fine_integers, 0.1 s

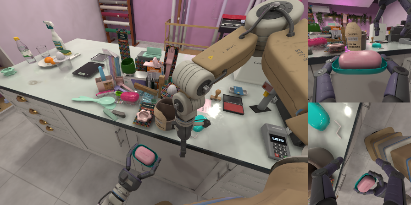R 290 -247 90, 0 -6 -100, -89 46 -3, 83, tips 0 -50 146, 0 49 146. L 334 -115 21, 53 -84 11, -85 -53 2, 101, tips 0 59 146, 0 -58 147. Camera 90 -36 572, 65 -31 -69, -43 -90 0
29008,-24695,8960,16211,-26595,795,8262,0,-4992,14609,0,4930,14640,33414,-11482,2116,15067,-8162,16682,10079,0,5890,14625,0,-5849,14694

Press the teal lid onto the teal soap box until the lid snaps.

28459,-28796,8933,18214,-25202,888,8313,0,-5011,14607,0,4970,14638,33408,-11521,2128,15071,-8159,16687,8576,0,2396,14522,0,-417,13750
